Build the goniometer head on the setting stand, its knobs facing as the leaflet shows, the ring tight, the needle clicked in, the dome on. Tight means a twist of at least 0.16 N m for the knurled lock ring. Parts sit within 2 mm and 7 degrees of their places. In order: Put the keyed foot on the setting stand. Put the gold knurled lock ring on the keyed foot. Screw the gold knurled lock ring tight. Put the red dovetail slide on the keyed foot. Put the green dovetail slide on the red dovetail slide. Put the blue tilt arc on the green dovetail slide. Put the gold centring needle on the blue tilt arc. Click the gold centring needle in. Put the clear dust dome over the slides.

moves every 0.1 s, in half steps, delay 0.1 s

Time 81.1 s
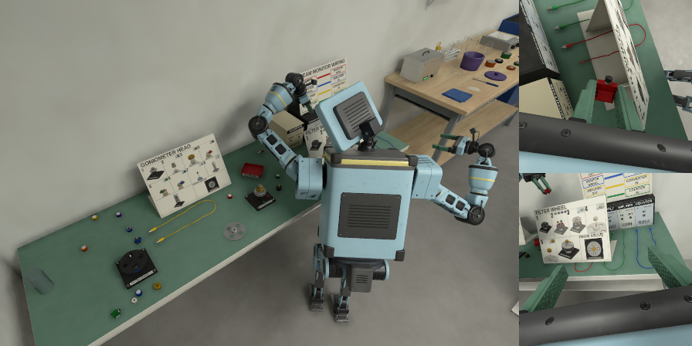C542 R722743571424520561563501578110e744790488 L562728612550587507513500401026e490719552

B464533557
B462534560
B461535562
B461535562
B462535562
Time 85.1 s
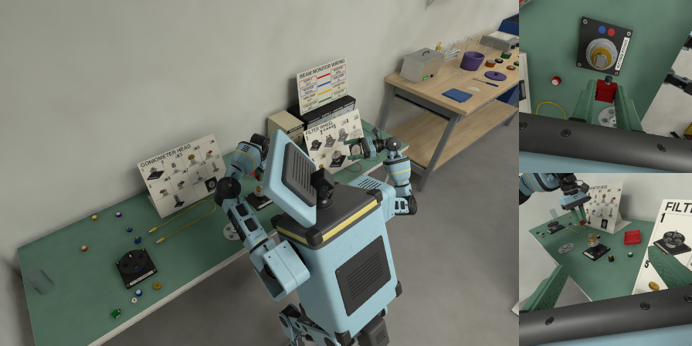C542 R608742550402520502502501600110e677790499 L500767526498600498561500421026e472719457

L522546530500500504500
L505538510499500502500
L496526502
L497516501
hold
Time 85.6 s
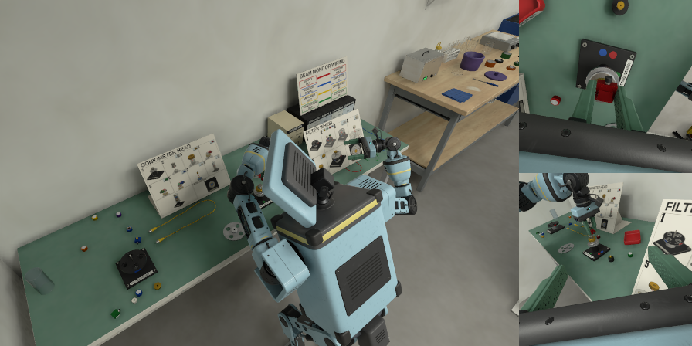C542 R608742550402520502502501600110e677790499 L506778533494600496560501420026e481725464

L500502500
hold
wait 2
L500502500
L499506497
L498510496
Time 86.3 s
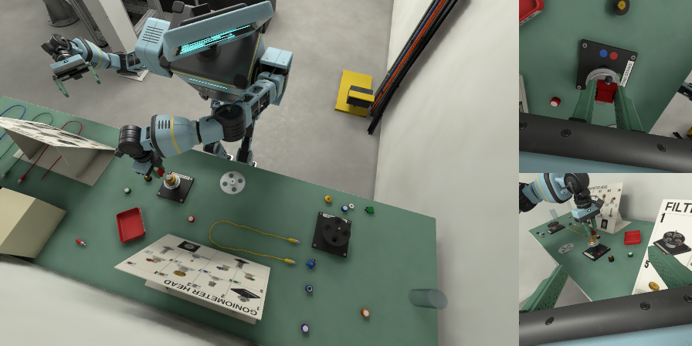C564 R336680424556520420418501442110e335727510 L410716352506600498528501596026e480663373

L504510499
L504510499500502500500e504498499
L504510499
L504508499
L504506499
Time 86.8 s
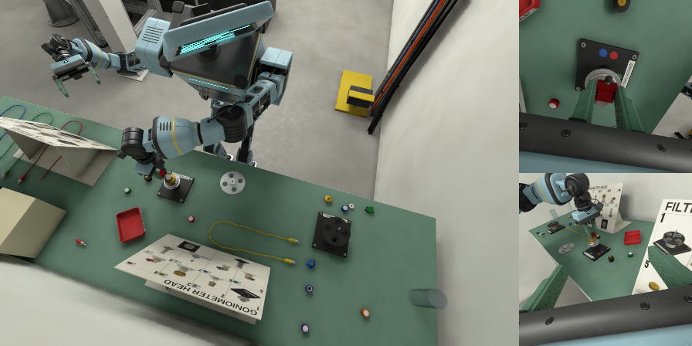C564 R335680424556520420418501442110e335727510 L411719351506600497529501596026e482664372

L506504498
L506502498
L506500500
L506500500
L506500498
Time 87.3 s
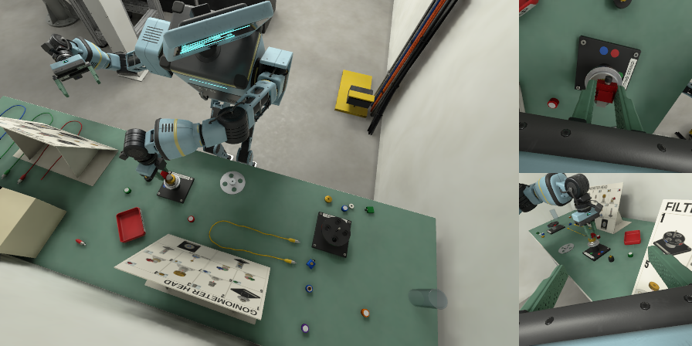C564 R335680424556520420418501442110e335727510 L412720351506600497529501596026e483664371

L507500497
L509500496
L509500496
L510500498
L510500498
